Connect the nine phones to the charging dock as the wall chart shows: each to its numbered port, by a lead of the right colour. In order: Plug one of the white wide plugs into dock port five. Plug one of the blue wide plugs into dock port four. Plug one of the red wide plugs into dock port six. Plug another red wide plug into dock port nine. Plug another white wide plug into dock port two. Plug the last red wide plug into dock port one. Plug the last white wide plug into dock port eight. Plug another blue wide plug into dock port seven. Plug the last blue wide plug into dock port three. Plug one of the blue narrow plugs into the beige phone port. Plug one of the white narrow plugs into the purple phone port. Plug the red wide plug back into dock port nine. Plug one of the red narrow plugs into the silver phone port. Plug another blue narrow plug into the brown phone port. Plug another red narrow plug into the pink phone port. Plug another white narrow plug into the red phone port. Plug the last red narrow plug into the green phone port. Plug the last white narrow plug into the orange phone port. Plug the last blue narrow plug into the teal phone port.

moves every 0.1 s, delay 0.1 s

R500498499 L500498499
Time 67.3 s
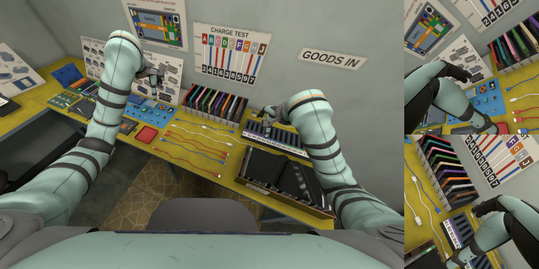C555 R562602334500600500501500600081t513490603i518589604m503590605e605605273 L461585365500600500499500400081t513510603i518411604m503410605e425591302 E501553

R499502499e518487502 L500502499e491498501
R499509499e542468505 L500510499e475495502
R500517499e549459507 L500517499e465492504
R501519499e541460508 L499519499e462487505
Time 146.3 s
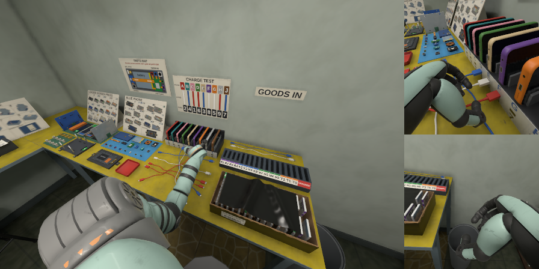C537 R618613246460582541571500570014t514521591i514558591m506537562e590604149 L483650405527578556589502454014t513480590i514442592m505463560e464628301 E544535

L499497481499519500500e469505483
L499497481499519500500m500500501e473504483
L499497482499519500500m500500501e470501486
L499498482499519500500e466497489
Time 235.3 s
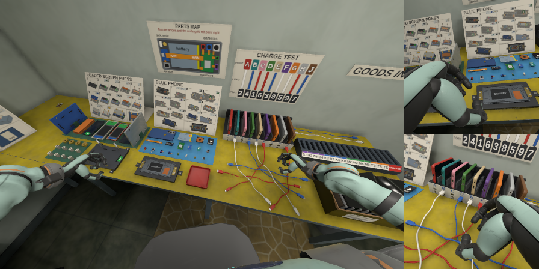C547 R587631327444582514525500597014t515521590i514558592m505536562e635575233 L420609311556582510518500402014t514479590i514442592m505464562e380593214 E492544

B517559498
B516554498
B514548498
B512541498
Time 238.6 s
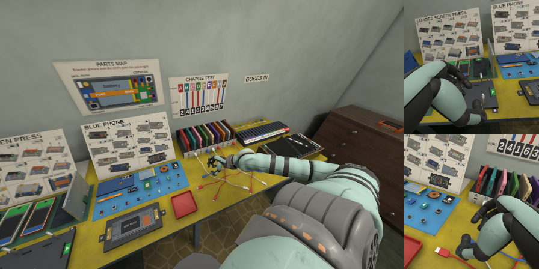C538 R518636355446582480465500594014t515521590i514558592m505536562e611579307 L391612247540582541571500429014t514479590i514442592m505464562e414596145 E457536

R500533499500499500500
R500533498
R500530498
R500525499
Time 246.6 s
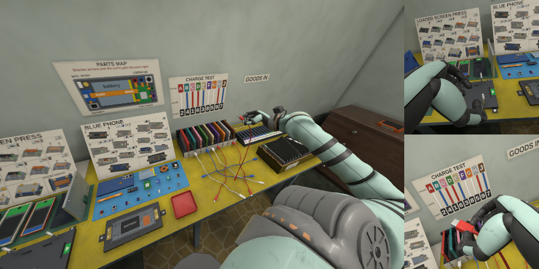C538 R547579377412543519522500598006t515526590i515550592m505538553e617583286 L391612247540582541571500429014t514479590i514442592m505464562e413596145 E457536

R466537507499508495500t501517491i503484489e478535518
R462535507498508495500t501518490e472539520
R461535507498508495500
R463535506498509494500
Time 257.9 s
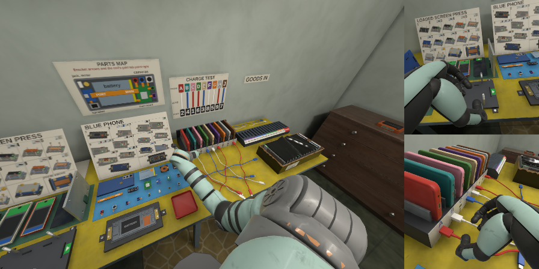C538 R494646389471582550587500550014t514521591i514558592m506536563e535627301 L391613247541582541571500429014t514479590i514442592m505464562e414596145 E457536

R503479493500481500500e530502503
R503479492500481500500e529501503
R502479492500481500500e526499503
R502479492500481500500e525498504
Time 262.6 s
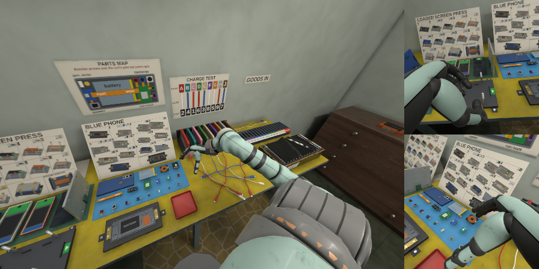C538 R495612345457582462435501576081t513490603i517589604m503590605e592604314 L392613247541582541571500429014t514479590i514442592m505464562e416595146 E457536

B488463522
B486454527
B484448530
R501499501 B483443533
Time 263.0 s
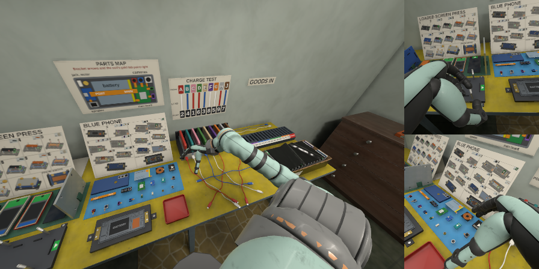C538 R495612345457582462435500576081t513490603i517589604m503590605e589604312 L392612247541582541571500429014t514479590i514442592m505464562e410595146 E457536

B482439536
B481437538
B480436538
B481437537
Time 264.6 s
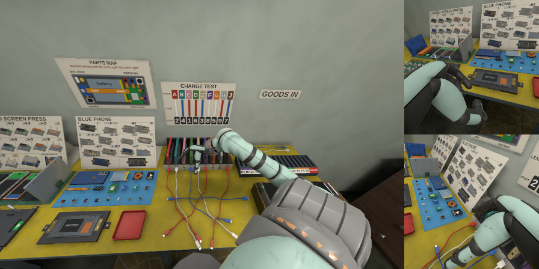C538 R494612345457582462435500576081t513490603i517589604m503590605e590604314 L391613247541582541571500430014t514479590i514442592m505464562e414596145 E457536

hold
hold
hold
hold
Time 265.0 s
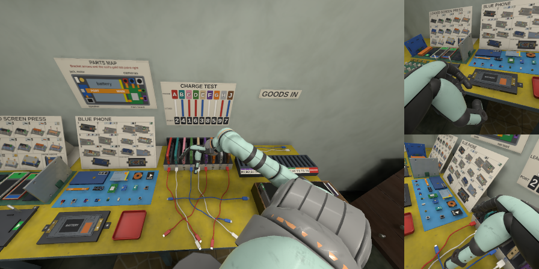C538 R494612345457582462435500576081t513490603i517589604m503590605e589604314 L391612247540582541571500429014t514479590i514442592m505464562e413596145 E457536

R509501507501501499500t500501500i500499500m500499500
R520503515502503498500t500506501i500494501m500493500
R530505522503505497500t500511501i500488501m500488500
R537507528505507495500t500515501i500486501m500489500e514495488
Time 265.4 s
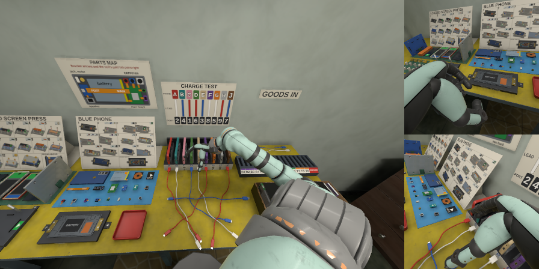C538 R500614350457583465437500578080t513493604i517585605m503586605e593603312 L391613247541582541571500429014t514479590i514442592m505464562e414596145 E457536

R540507530505508494500t499513500i500488500m500489500e512496489
R540508531505508493500t499512500i500489500m500488500e512496490
R540508531505508493500t500512500i500489500m500488500e510495492
R540508531505509493500t500513500i501489500m500488500e508495494
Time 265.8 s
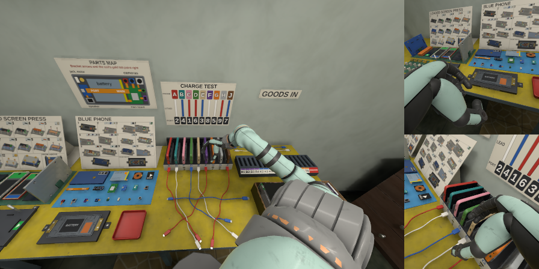C538 R517618364461589476446500584049t512509605i517570605m504571606e598601308 L391612247541582541571500429014t514479590i514442592m505464562e413596145 E457536

R540508531505509493500t500511500i501488500m500488500e506496496
R540508532505508493500t500501500i500499500m500497500e504497498
R540508532504508492500t501511497i499491498m500495498e502497500
R540508532504509492500t500501500i500497500m500497500e501497502
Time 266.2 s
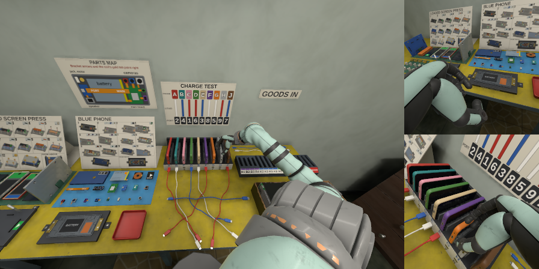C538 R537623380469594487458499591028t513519604i518559605m504560605e601599306 L391612247540582541571500429014t514479590i514442592m505464562e413596145 E457536

R540508532504509492500t500503500i500496500m500495500e499498504
R540508532504509492500i500501501m500498501
R539508532504509492500t502518495i500488496m500494498
R539508532503509492500t500501500i500499500m500499500
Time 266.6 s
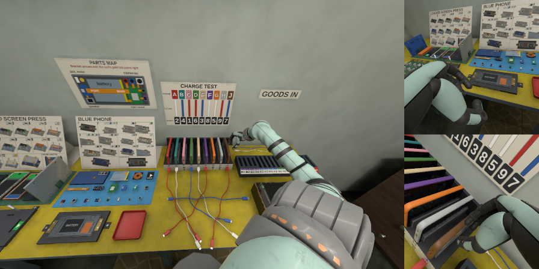C538 R553627392478597494469499595021t513522604i518556605m504556605e600598307 L391612247541582541571500429014t514479590i514442592m505464562e414596145 E457536

R539508532503508491500t501509498i500493498m500496499
R538511532503508491500t499493502i500506502m500501501
R533517532503509492500
R528524531503509492500
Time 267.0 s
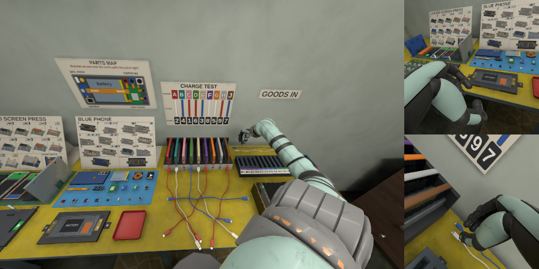C538 R571633408490599500482498598014t513527604i518553605m504554605e596596315 L391612247540582541571500429014t514479590i514442592m505464562e413596145 E457536

R518529527502508492500m500501500
R509531522502507493500
R503527516501504495500t500499500
R499521510
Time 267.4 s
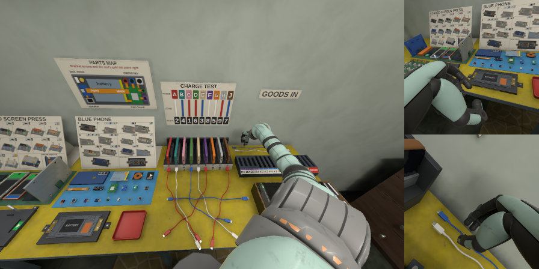C538 R577647418499600502491498600018t513524604i518555606m504555605e588598322 L391612247540582541571500429014t514479590i514442592m505464562e414596145 E457536

R498511505
R499503501
R500499499
hold
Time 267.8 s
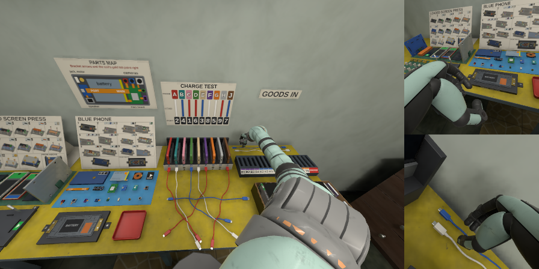C538 R577650420500600502491498600019t513524604i518555606m504555605e585599324 L391612247540582541571500429014t514479590i514442592m505464562e414596145 E457536

hold
hold
R491501500501501500500
R484506500501502500500
R484513500500502500500
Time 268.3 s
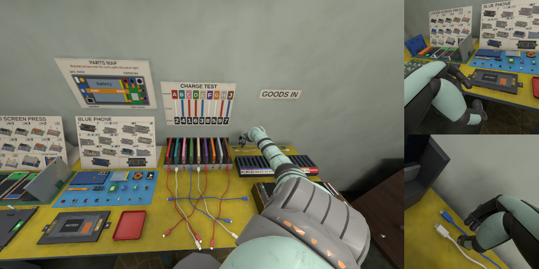C538 R574651420500600503493497600019t513524604i518555606m504555605e584599323 L391612247540582541571500429014t514479590i514442592m505464562e413596145 E457536

R488519500500502500500
R494521499
R498518499
R500513499
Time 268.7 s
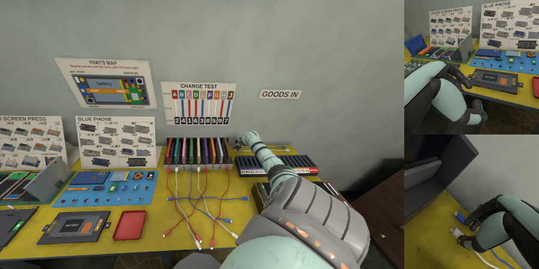C538 R570660420500600503495497600019t513524604i518555606m504555605e580602324 L391612247541582541571500429014t514479590i514442592m505464562e414596145 E457536

R501507499
R501503499
hold
hold
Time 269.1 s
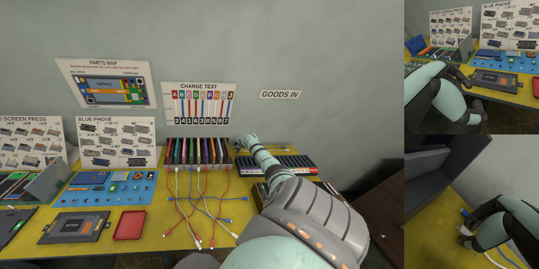C538 R570663421500600503495497600018t513524604i518555606m504555605e577603325 L391612247541582541571500429014t514479590i514442592m505464562e414596145 E457536

hold
Rt500501501i500496500m500498500
Rt500504500i500494499m500495500
Ri500494500
Rt500505500i500495500m500495500
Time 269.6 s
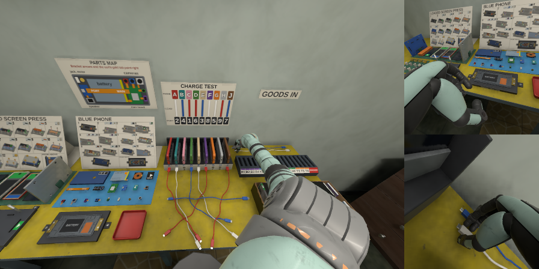C538 R570663421500600503495497600014t513525605i518551605m504552605e577603326 L391613247541582541571500429014t514479590i514442592m505464562e414596145 E457536

Rt500505500i500496500m500495500
Rt500505500i500494500m500495500
Rt500503499i500498499m500500499
Rt501507498i500496498m500499499
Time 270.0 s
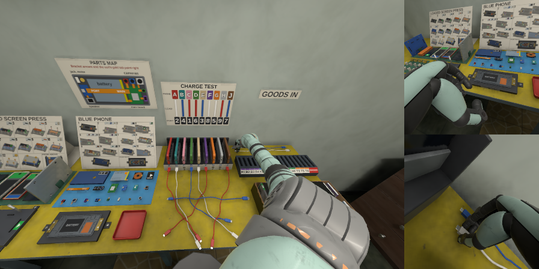C538 R570663421500600503495497600009t512526605i518548606m504548606e577603326 L391613247541582541571500429014t514479590i514442592m505464562e414596146 E457536

R501500500t501510497i499495498
R501497500m500498499
R501493500
R500486499i500494498m500497499
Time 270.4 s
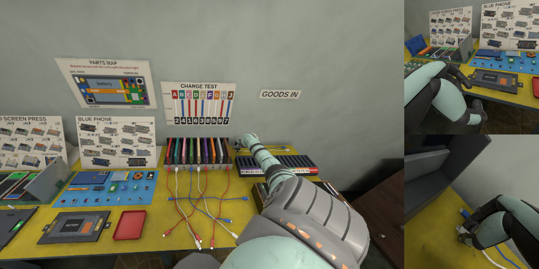C538 R570662420500600503495497600009t513527605i517548606m503549605e577603325 L391612247541582541571500429014t514479590i514442592m505464562e414596145 E457536

R500479498
R500473497
R500473497
R501482498
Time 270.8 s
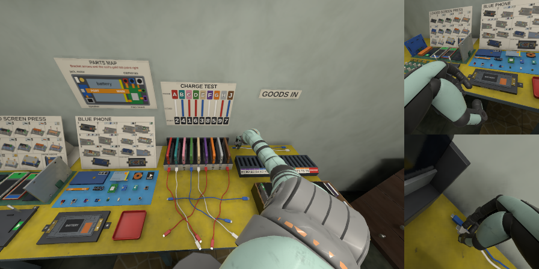C538 R570654420500600503495497600008t513527605i518548606m503549605e581602324 L391612247541582541571500429014t514479590i514442592m505464562e414596145 E457536

R501493499
hold
hold
R500486498
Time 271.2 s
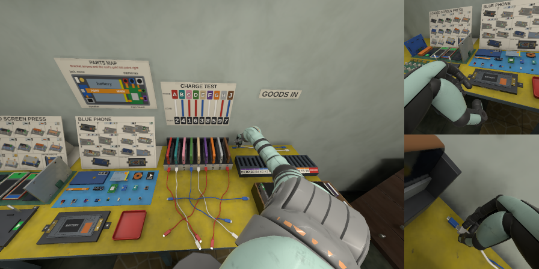C538 R570651420500600503495497600008t513527605i518547606m503549605e583601323 L391612247541582541571500429014t514479590i514442592m505464562e414596145 E457536

R500473496
R500462492500500502500e513495494
R501455488500500505500
R501451484499500509500
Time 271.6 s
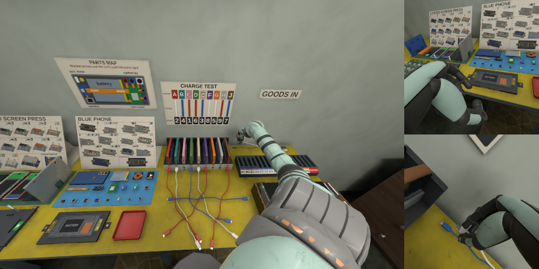C538 R570639418498600503495497600008t513527605i518547606m503549605e587599322 L391612247541582541571500429014t514479590i514442592m505464562e414595145 E457536

R501451481499500512500
R501451480499500513500
R501451479499499514500
R501452478499499515500
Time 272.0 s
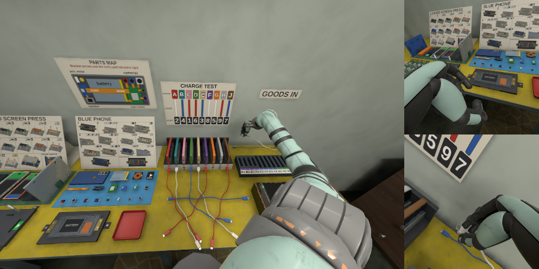C538 R570618410481598502496497600008t513527605i518547606m503549605e596594317 L391612247541582541571500429014t514479590i514442592m505464562e413595145 E457536

R501452478499500514500
R501452478499500514500
R501453478499500514500e512489492
R501452479499500514500
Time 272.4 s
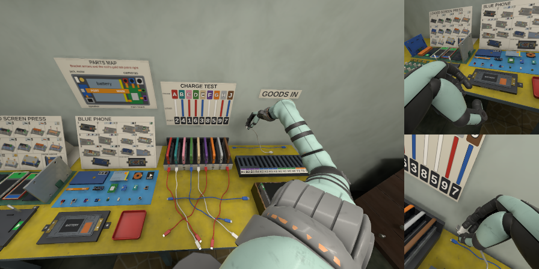C538 R570598401461592501496497600008t513527605i518547606m503549605e604589312 L391612247541582541571500429014t514479590i514442592m505464562e413595145 E457536

R501452479499500515500
R500453478498499515500
R500453478499499514500
R501452478499500514500
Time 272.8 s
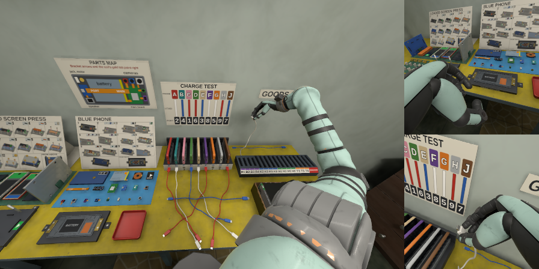C538 R569577391443582500496497600003t513530604i518545605m503547605e609583308 L391612247541582541571500429014t514479590i514442592m505464562e413596145 E457536

R501453479499500514500t500504499i500498499e507489495
R500455480499499514500t500497502i500501501m500499501e505490497
R500458480499499513500t500500502i500498501m500497501e505490497
R500463483499500511500t500501501i500498501m500496501
